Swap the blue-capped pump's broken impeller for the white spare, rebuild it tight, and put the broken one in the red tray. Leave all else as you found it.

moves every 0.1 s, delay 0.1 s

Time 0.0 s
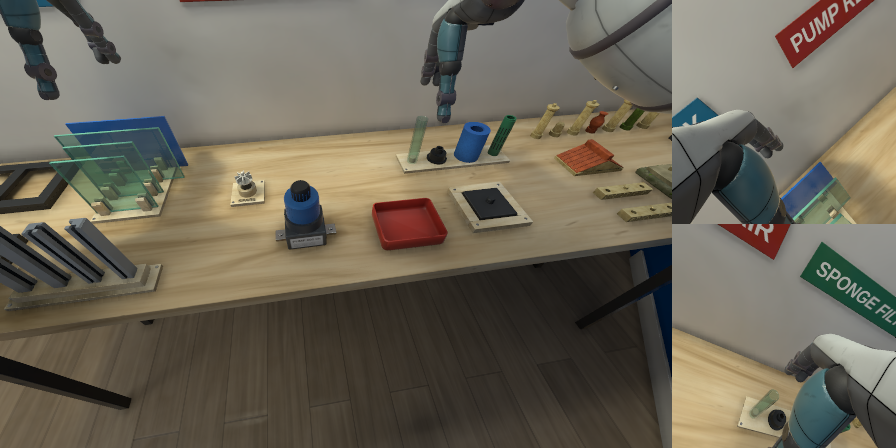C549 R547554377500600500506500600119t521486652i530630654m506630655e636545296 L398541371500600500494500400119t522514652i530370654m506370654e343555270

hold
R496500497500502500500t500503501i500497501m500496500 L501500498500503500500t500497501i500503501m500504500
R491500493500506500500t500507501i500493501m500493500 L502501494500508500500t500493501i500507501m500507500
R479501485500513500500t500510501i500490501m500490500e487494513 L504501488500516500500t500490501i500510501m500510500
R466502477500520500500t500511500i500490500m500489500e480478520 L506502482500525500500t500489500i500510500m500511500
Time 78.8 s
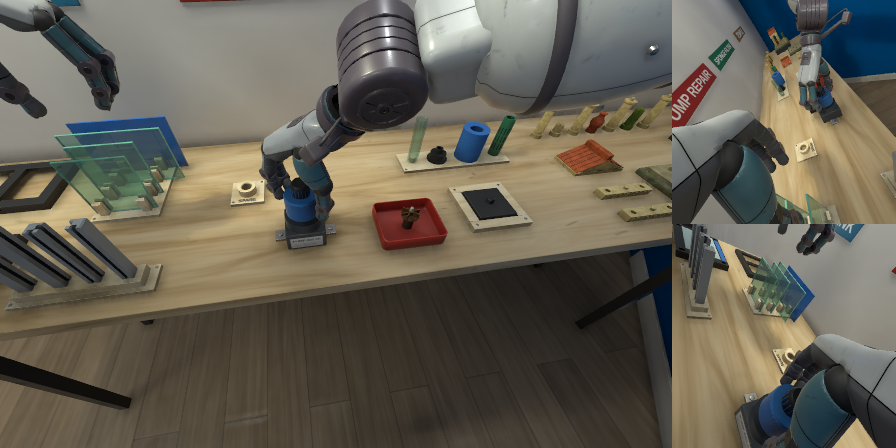C549 R488580336501600501415501552071t521512653i530604654m505604654e617493302 L405544350500600500407500464063t521484653i530400655m505400655e333524249

R500500501499470501500e512536506
R500499501499469501500e514559511
R501500501499467501500
R501501501499466501500
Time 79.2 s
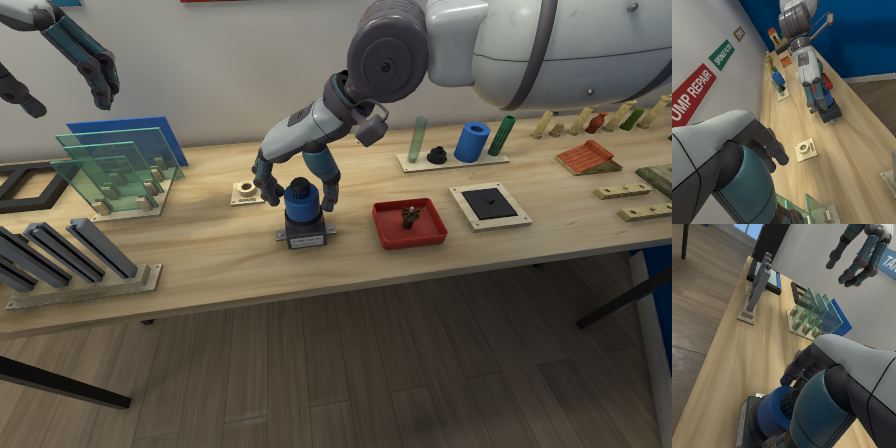C549 R487580336500600501401500510071t521512653i530604654m505604654e621511306 L405544350500600500407500464063t521484653i530400655m505400655e333524249

R500500500499464500500
R499500499499460499500
R499499500499455499500e470528522
R500500501499450499500e459521525
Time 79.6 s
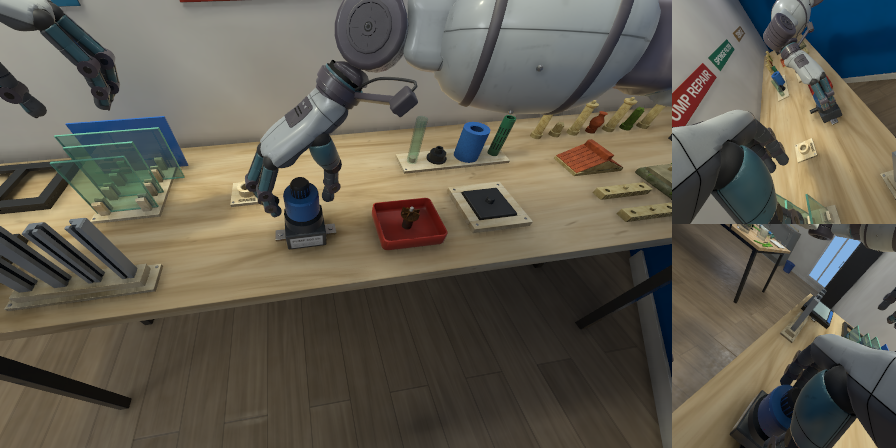C549 R488580336500600501411501455071t521512653i530604654m505604654e614525313 L405544350500600500407500464063t521484653i530400655m505400655e333524249

R500500501499445499500e451514526
R499500500499443499500
R498499499499442499500e442497523
R499500499499442498500e444490519
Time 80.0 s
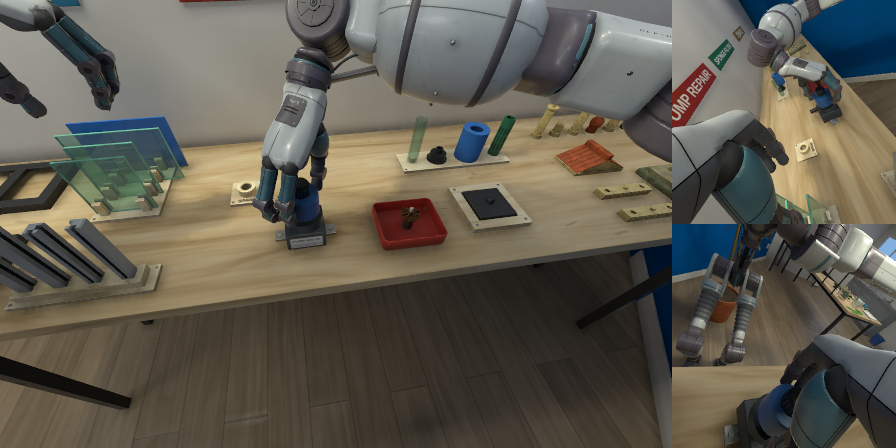C549 R488581336498600500469500405071t522512653i530604654m505604654e594530323 L405544350500600500407500464063t521484653i530400655m505400655e333524249

R499499500500442498500e445479515
R499500499501442498500e450456508
R499498499501445498500e452435501
R500498499500463498500e468448497
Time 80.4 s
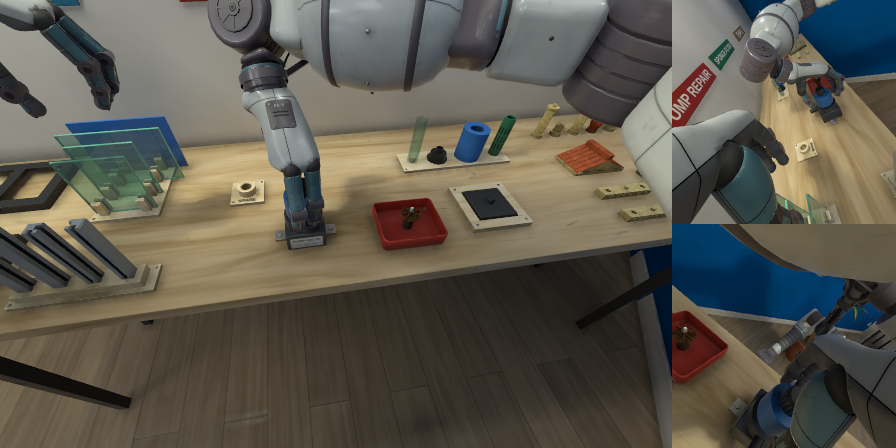C549 R487581336498600500548501412071t521512653i530604654m505604654e574514326 L405544350500600500407500464063t521484653i530400655m505400655e333524249

R500498500500485498500
hold
hold
hold
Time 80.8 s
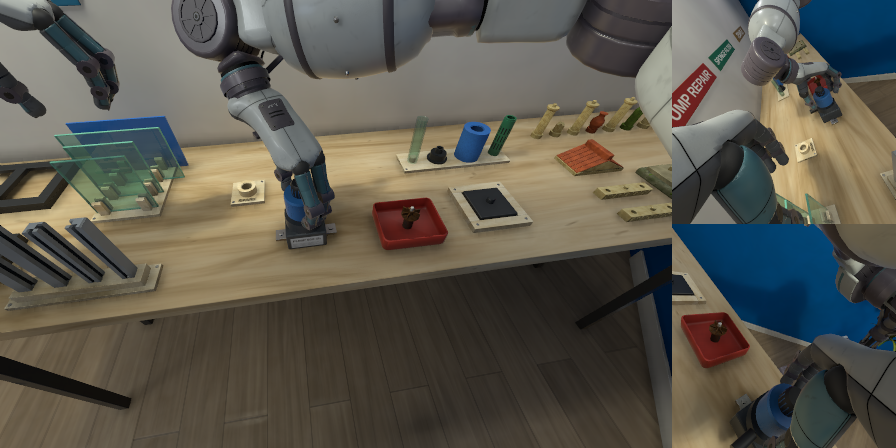C549 R488580336500600500559500420071t522512653i530604654m505604654e570508325 L405544350500600500407500464063t521484653i530400655m505400655e333524249

R500500499
Rt500503500i500496500m500497500
Rt500505500i500495500m500495500
Rt500505500i500495500
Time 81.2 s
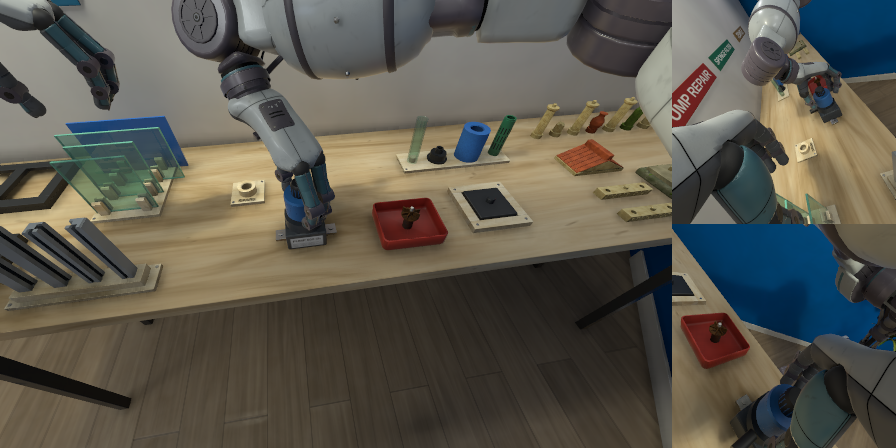C549 R488580336500600500559500420066t522515653i530601654m505601654e571508326 L405544350500600500407500464063t521484653i530400655m505400655e333524249

R500500500500501500500t500504500i500495500m500495500
Rt500504500i500495500m500495500
Rt500504500i500495500m500495500
R500500500500501500500t500504500i500495500m500495500
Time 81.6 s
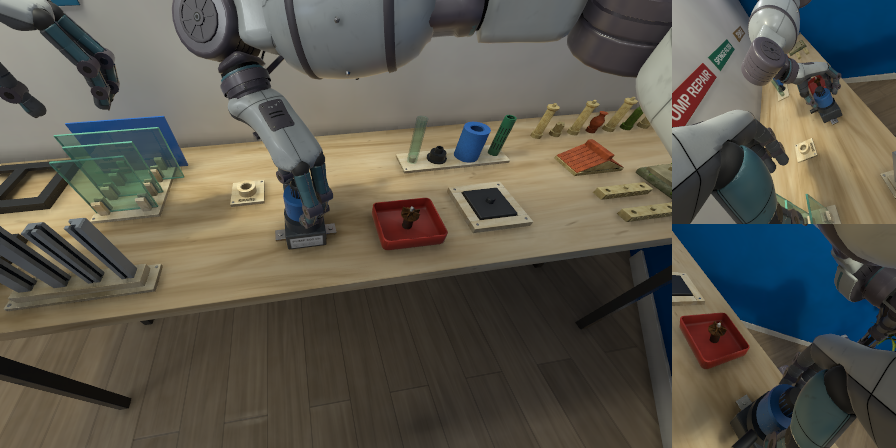C549 R488580336500600500559500419056t522519653i530595654m505595654e571508326 L405544350500600500407500464063t521484653i530400655m505400655e333524249

Rt500499500i500501500m500496500
R500500500500506500500i500501500m500496500
R500500500500514500500m500496500
R500500501500527500500m500495500e517501497
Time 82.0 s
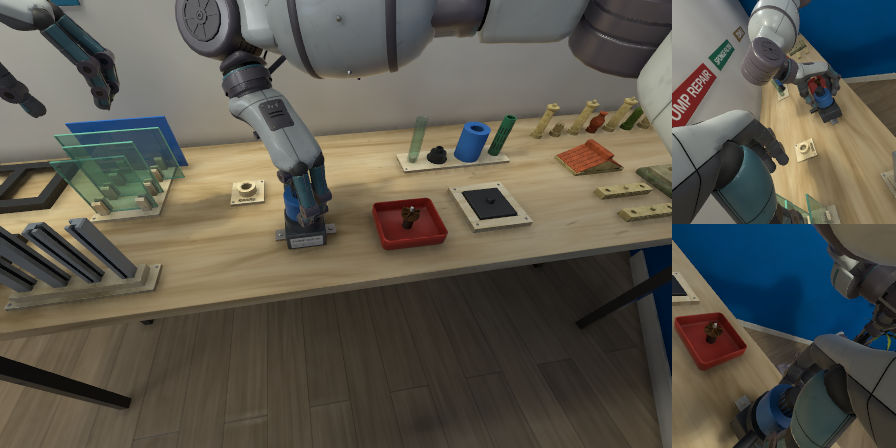C549 R488580336500600500550500414055t521518653i530596655m505591654e572509325 L405544350500600500407500464063t521484653i530400655m505400655e333524249

R501500501500542501500t501515498i500491499m500497499e529499494
R501500501500552501500t502532494i499480496m501492497e539498491
R501500501500556501500t504545487i499472493m501486495e547497487
R501500500500557501500e552496483
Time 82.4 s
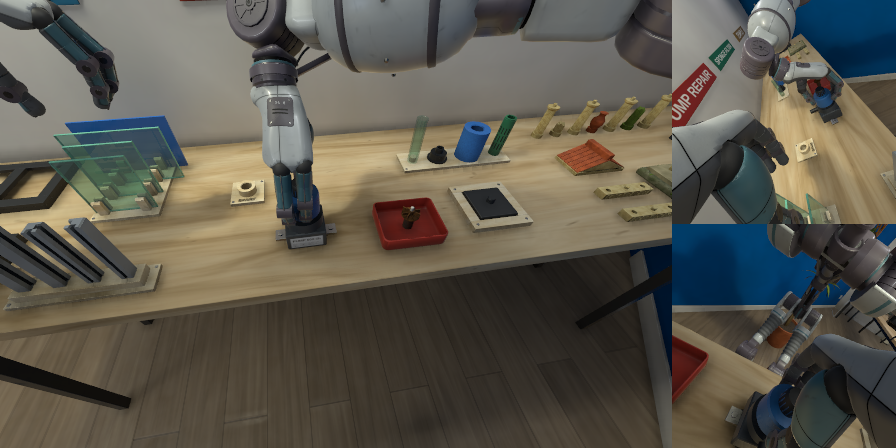C549 R487581336501600501485501401049t521522653i530593654m506590654e586508322 L405544350500600500407500464063t521484653i530400655m505400655e333524249

R502499500500558501500t505544487i500471493m500484496e554490478
R502499499500557502500e552484474
R502500499500557502500m501484495e547474470
R501500499500554502500
